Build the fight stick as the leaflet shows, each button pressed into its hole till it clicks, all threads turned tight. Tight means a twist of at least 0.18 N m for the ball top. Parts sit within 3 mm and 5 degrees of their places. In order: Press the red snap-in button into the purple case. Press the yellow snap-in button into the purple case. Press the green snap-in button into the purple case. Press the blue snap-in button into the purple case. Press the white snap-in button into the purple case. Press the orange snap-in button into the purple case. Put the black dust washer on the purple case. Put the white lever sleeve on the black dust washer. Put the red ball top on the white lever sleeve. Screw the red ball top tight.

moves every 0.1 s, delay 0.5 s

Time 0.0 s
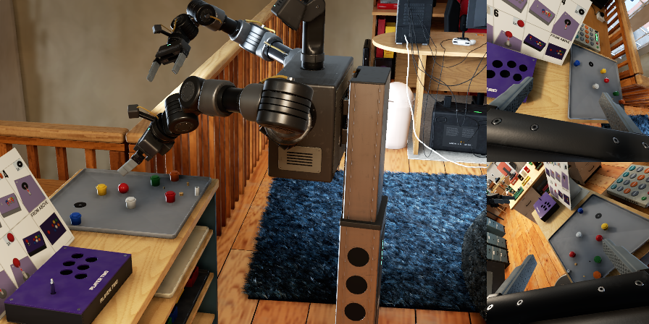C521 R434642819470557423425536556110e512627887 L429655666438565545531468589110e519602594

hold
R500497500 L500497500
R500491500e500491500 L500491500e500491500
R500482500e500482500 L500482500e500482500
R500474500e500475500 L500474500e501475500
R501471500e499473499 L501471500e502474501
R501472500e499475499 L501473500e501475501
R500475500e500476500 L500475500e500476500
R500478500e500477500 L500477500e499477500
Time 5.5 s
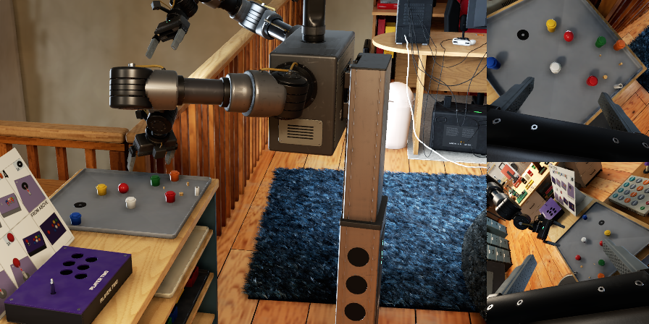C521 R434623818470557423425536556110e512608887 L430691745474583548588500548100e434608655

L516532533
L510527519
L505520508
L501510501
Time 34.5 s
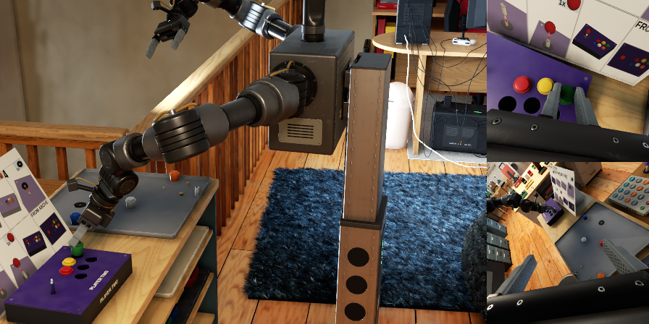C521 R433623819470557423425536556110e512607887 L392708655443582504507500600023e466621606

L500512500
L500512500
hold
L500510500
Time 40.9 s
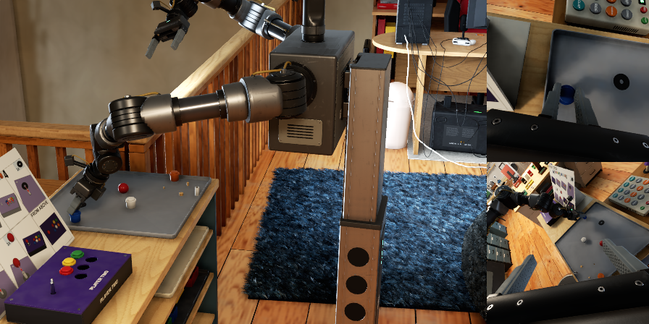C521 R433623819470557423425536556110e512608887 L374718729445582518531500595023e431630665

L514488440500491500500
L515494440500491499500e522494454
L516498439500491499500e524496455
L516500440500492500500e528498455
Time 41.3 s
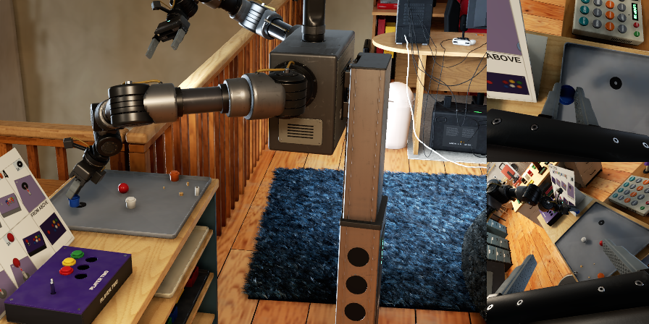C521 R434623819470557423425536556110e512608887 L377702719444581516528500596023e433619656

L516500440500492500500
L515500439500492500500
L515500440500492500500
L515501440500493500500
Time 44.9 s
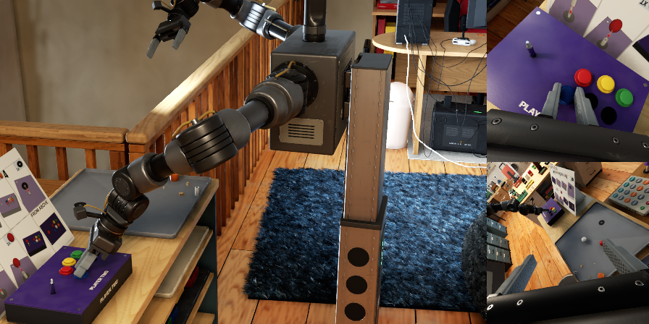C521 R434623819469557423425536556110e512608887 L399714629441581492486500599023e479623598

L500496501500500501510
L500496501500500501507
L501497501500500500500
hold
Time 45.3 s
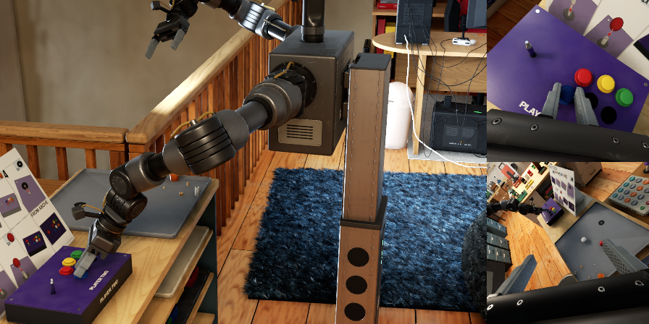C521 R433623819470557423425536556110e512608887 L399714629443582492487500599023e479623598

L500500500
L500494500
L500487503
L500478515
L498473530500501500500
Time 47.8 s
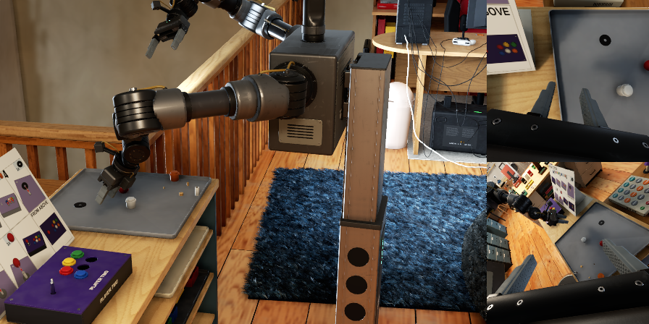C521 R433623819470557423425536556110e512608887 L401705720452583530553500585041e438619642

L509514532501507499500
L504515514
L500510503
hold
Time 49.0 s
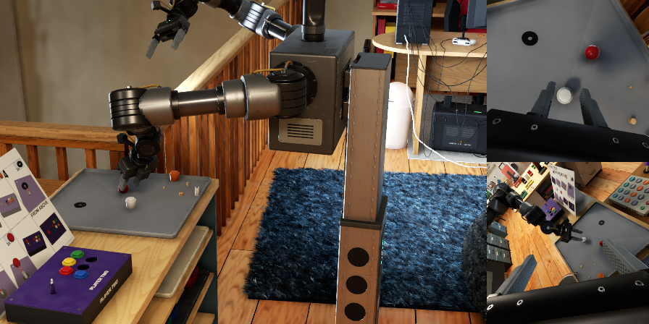C521 R434623819470557423425536556110e512607887 L411713758463583542575500566041e430626672

L501518501
L500511500
L500505499
hold
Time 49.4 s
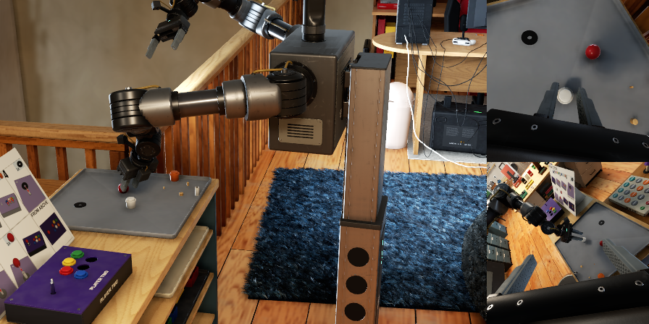C521 R434623819470557423425536556110e512607887 L411715758463583542575500566030e430628672

hold
L500500500500500500470
hold
hold
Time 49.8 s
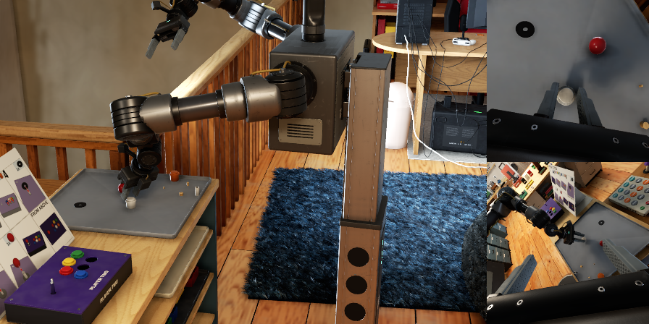C521 R433623819470557423425536556110e512607887 L411721758463583542575500566030e431633673

hold
hold
hold
L501493500
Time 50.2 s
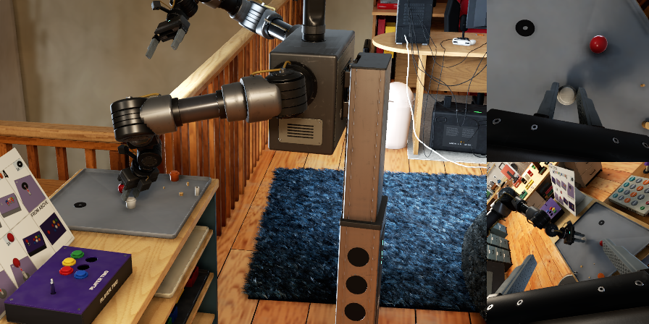C521 R434623819470557423425536556110e512607887 L411722758463583542575500566026e431633673

L500485500
L499470496e498476495
L497459490e498465489
L494454477500497500500e502463478
L490457464500494499500
L486468451500489499500
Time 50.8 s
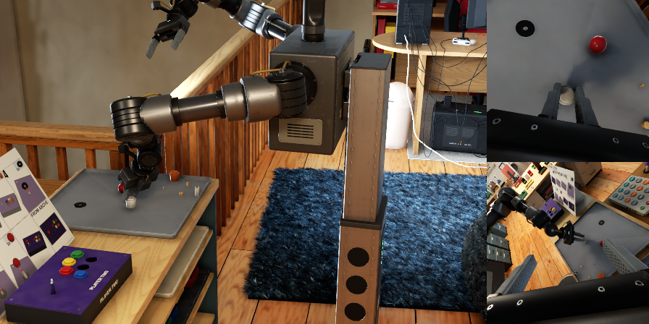C521 R433623819470557423425536556110e512607887 L411720758463583542575500566023e431633673

L483479443500485499500
L482489439500484500500
L482495438500484500500e515493457
L485499438499485500500
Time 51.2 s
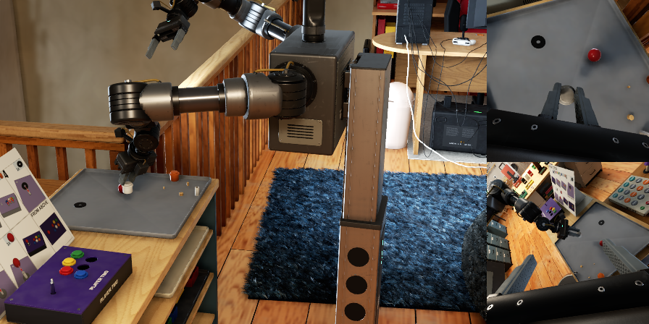C521 R434623819470557423425536556110e512608887 L410705752462582542574500567023e430622668

L486500437499486500500
L488500436499486500500
L490501436500486500500
L493500435500485500500e526500460
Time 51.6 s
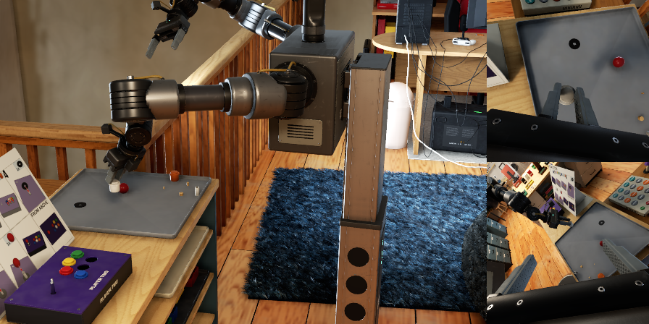C521 R433623819470557423425536556110e512608887 L403697730455583534560499580023e434615651

L496500435500485500500e529499461
L498500436500486500500e529501463
L500500436500486500500e531503464
L502500435499486500500
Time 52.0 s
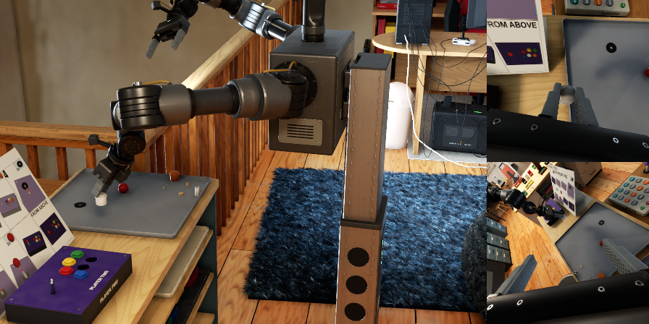C521 R434623819470557423425536556110e512608887 L398697706450583525544500590023e442614635

L503500435499486500500
L504501435500485500500
L505503437500485500500
L505508443500487501500
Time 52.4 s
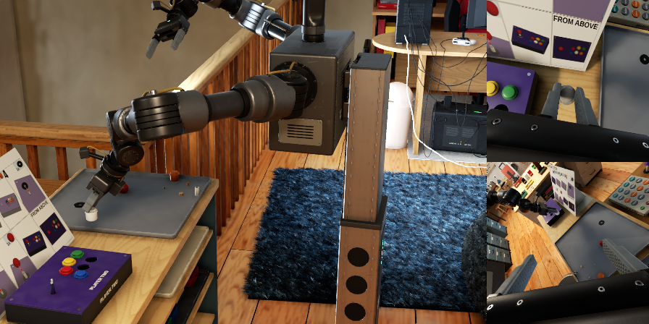C521 R434623819470557423425536556110e512608887 L396698681446583515526499597023e453615619

L504515452499490500500
L502518470499494500500
L501517486
L500510497
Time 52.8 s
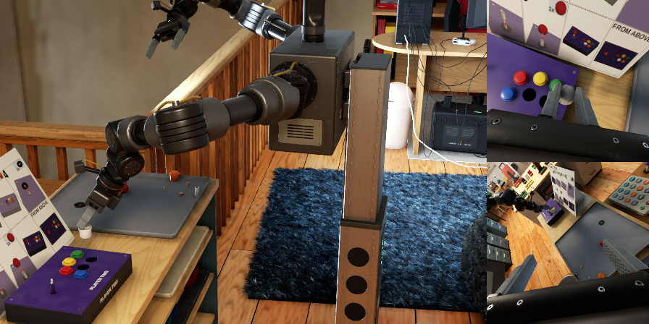C521 R434623819470557423425536556110e512608887 L397698656444583504507499600023e466617606

L500504501
hold
hold
hold
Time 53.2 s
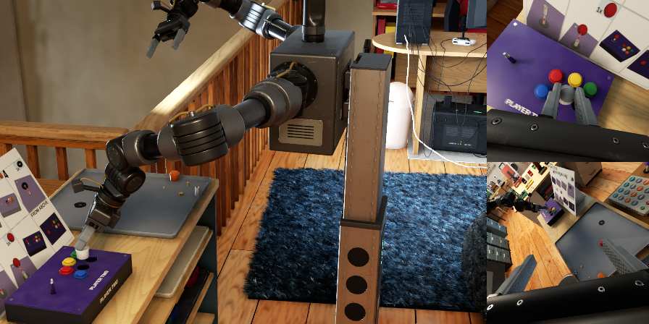C521 R434623818470557423425536556110e512608887 L398703640444583497495500600023e476620600

L500504500
L500508500
L501511500
L501511500
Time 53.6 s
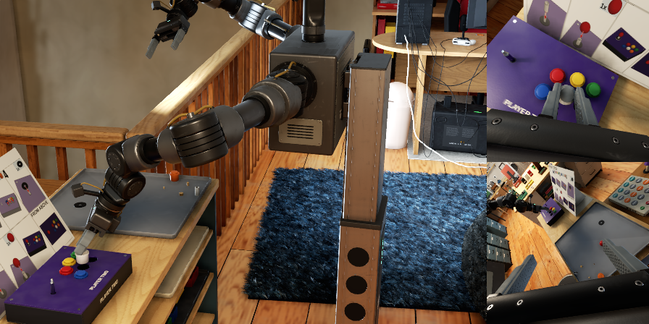C521 R434623819470557423425536556110e512608887 L398705640444583497495500600023e476621600

L501511500e496500502
L500513500
L500514500
L500515500
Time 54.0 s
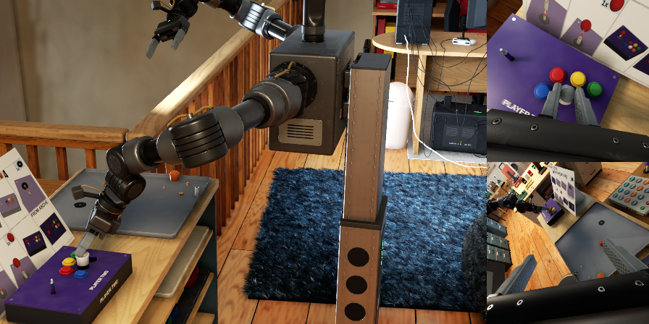C521 R433623819470557423425536556110e512608887 L398707640444583497495500600023e475621600

L501514500
L501512500
hold
hold
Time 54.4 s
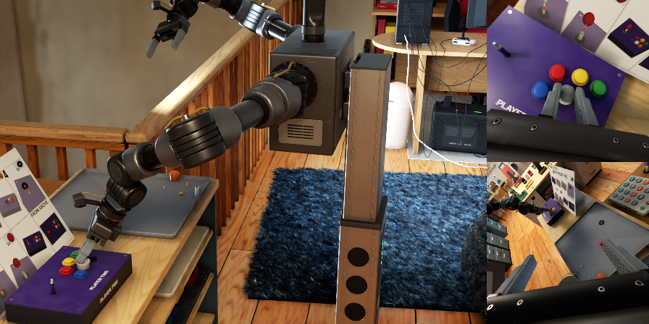C521 R434623819470557423425536556110e512608887 L398712640444583497495500600023e474622601

L501508500
L501504500
L501501501501500498500
L501497501
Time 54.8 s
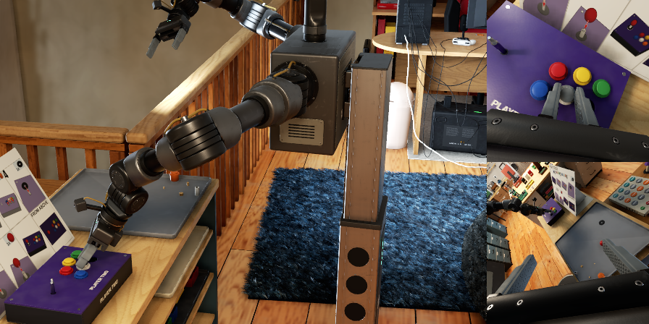C521 R434623819469557423425535556110e511608887 L398714640442582496494501600023e473623601

hold
hold
hold
L500497501500500500510
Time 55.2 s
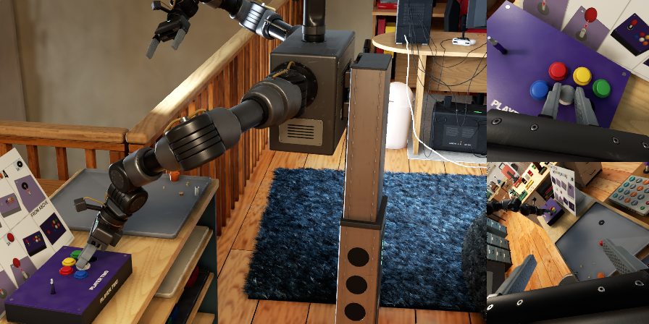C521 R434623819470557423425536556110e512608887 L398714640443582496495501600023e473623601

L500497501500500500507
hold
L502499500
L501499500
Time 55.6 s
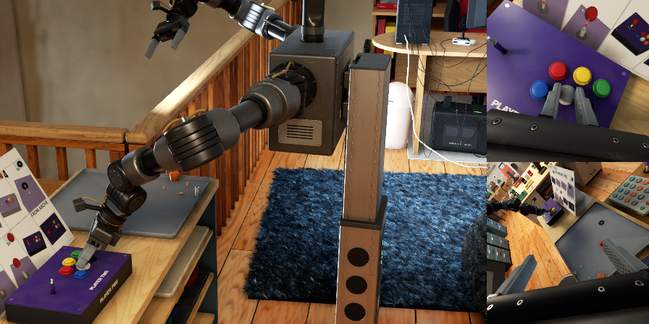C521 R433623818470557423425536556110e512608887 L398714640444583497495500600023e473623601

L500493500
L500486503
L500478515
L500474531500501500500
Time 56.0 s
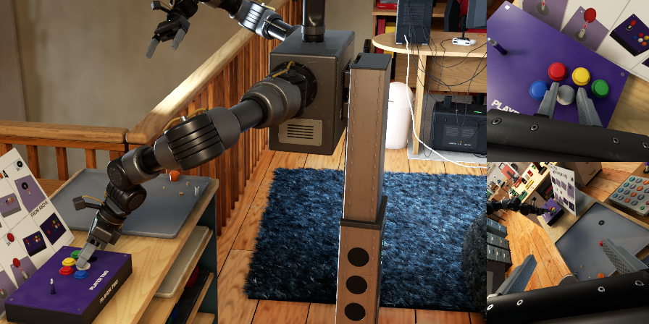C521 R434623819470557423425536556110e512608887 L398713640444583497495500600030e473623601

L500477547500507500500
L499485557500514500512e473490518
L500493563500517500500e470492523
L500497565500517500500e466493528
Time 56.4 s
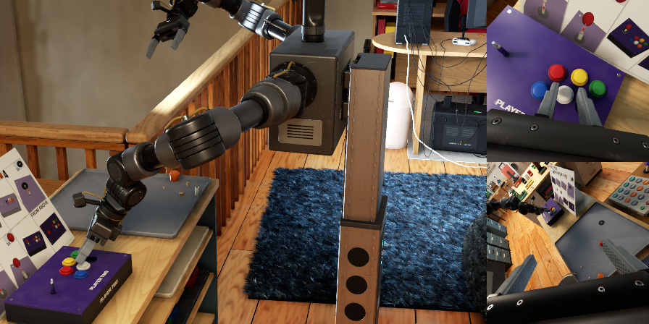C521 R433623818470557423425536556110e512608887 L398710641444583497495500600030e474622601

L501500566500515500500
L500501565501514500500
L501502565501514500500
L502503565500514500500e467499541
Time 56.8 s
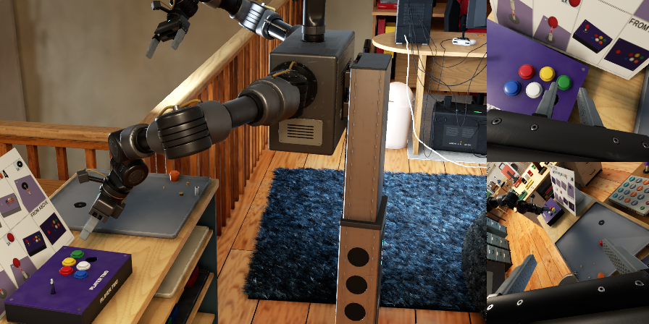C521 R434623819470557423425536556110e512608887 L398702659444583503506500600040e467619605

L504502565500514500500e468499543
L506502565500514500500e471501544
L508502565501514500500e475502543
L510502564501514500500e478501544
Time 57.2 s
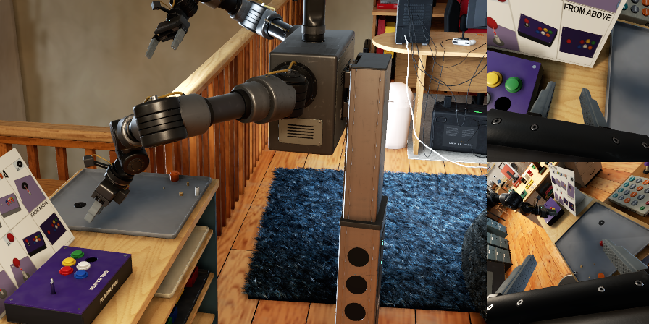C521 R434623819470557423425536556110e512607887 L399702684445582515526500597042e454617618

L512501564501514500500
L514502562500513500500
L516502562500513500500
L518502562500514500500
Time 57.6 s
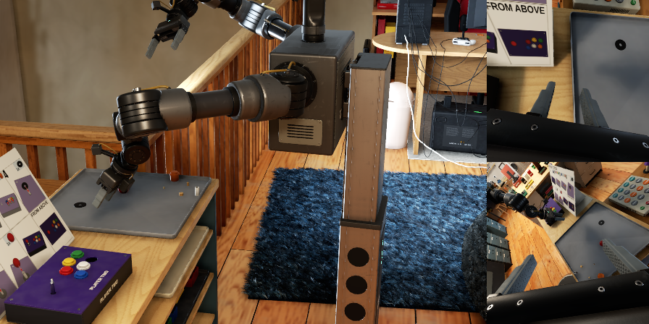C521 R433623819470557423425536556110e512608887 L400703709449583524543500590042e442617634

L520501562501514501500e489502548
L523502562501514501500
L525502560500514500500
L526501559500514500500
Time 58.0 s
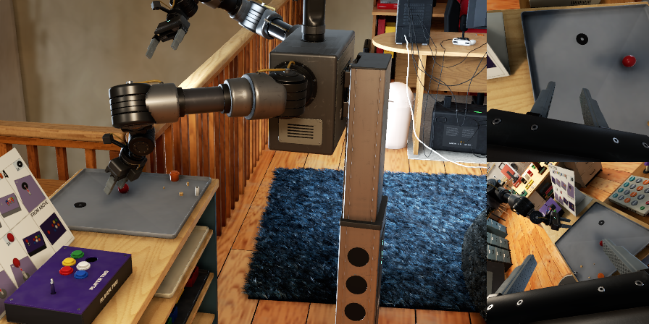C521 R434623819470557423425536556110e512607887 L405704734454582534559500581042e434618652

L528501558500514500500
L529502558501513500500
L529502558501513500500e505504549
L529502558500513500500
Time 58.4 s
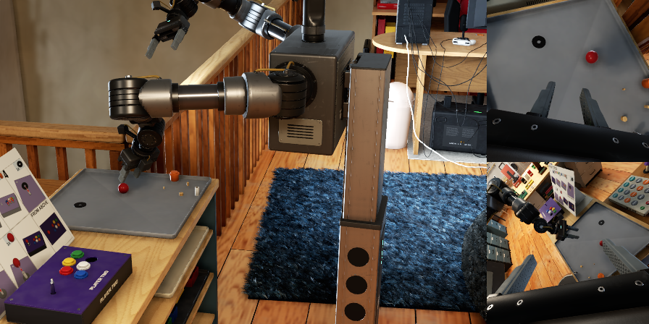C521 R433623819470557423425536556110e512608887 L413705758461582542573500569042e430619671

L529502558500514501500
L530503556500514500500
L527507552501513500500
L523510545501511500500
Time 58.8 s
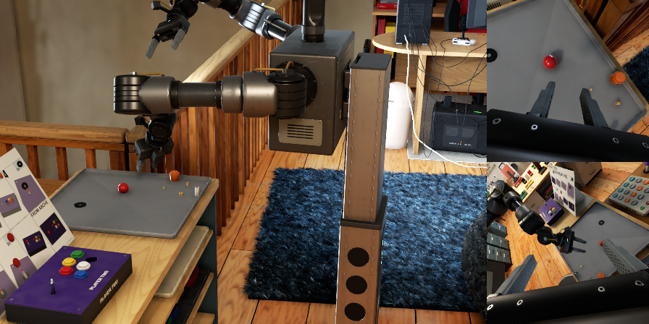C521 R433623819470557423425536556110e512608887 L424706780469582548584500554042e430622689

L515514529
L507514513500503500500
L502510503
hold
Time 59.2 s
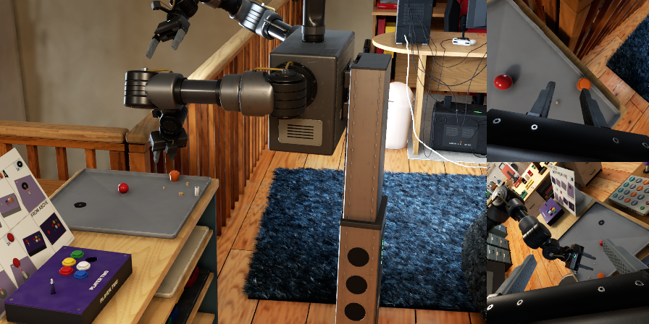C521 R434623819470557423425536556110e512608887 L435707803478582553593500538042e434624709

hold
hold
hold
L499505500500500500488
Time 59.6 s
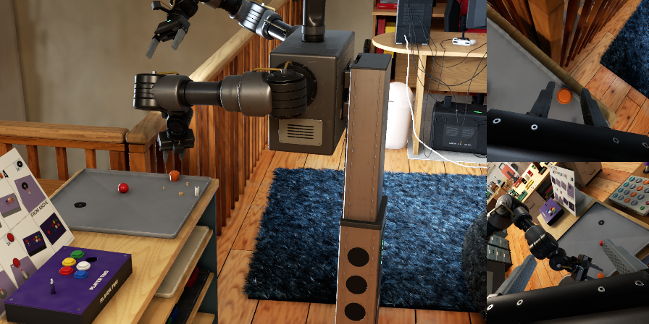C521 R434623819470557423425536556110e512608887 L441712813483582554595500530042e438629719

L499510499
L500517499
L501521499
L501519500e503511502
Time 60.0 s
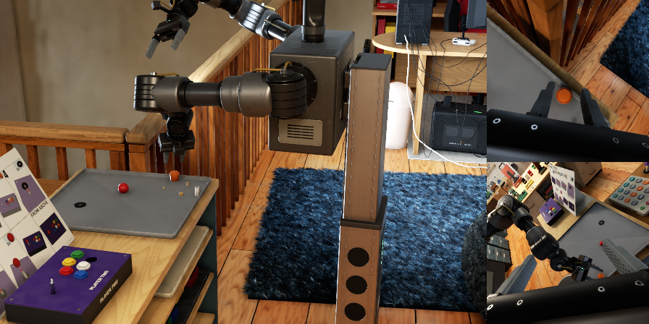C521 R434623819470557423425536556110e512608887 L441713813483582555595500530042e438630720

L500512500e502506502
L500505500
hold
hold
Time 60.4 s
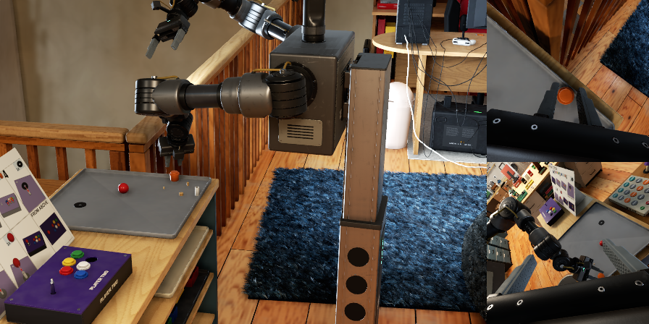C521 R434623819470557423425536556110e512608887 L441717813483582555595500530030e439632720

L500500500500500501470
hold
hold
hold
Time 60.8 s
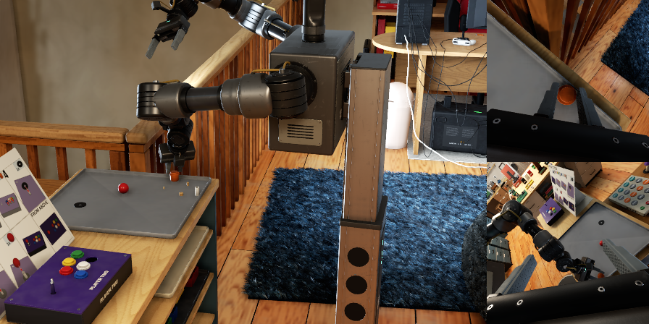C521 R434623819470557423425536556110e512608887 L441722813483582555595500530030e439635720

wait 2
L500493499
L500485499
L498470496
L496460489500499499500
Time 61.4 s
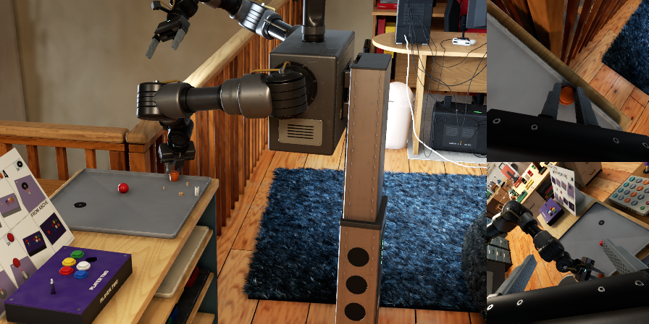C521 R434623819470557423425536556110e512608887 L441722813482582555595501530023e440635721

L491455477500497499500
L487459464500495500500
L482469452500490500500e486472460
L479479445500485500500e489479457
L478488442500483500500e490486457
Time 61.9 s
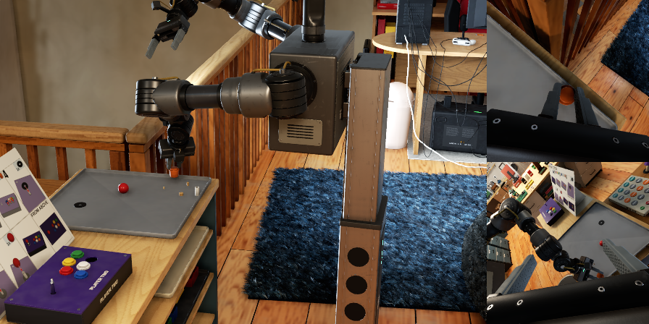C521 R433623819470557423425536556110e512608887 L441716812482582555595501530023e438632720

L478494441500484500500e493490454
L477498440500485500500
L477500439500486500500
L478501439499487500500
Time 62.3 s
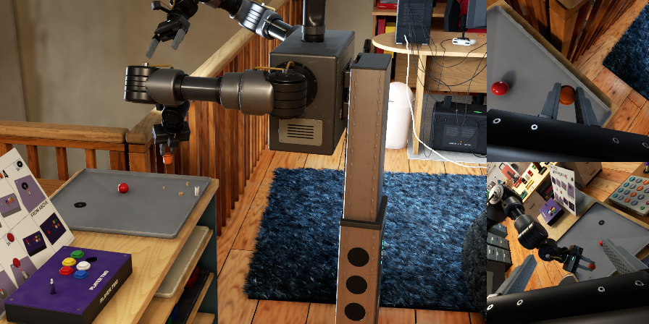C521 R434623819470557423425536556110e512608887 L436701800479582554593500537023e433620708

L479501438499487500500
L481500439500486500500e504494452
L482500439500486500500
L483500439500486500500
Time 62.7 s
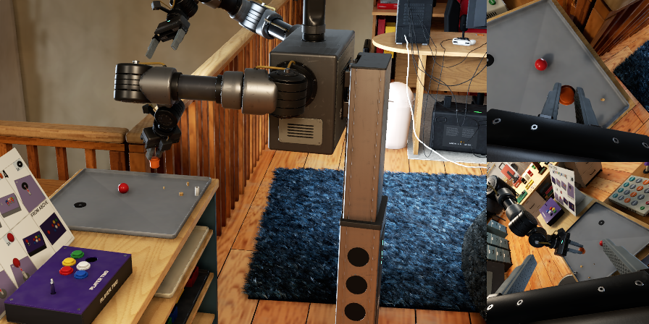C521 R434623819470557423425536556110e512608887 L427697778468581548583500556023e430615690

L484501438499486500500
L485501437500486500500
L486500437500486500500e518499450
L487500437500486500500e521498451
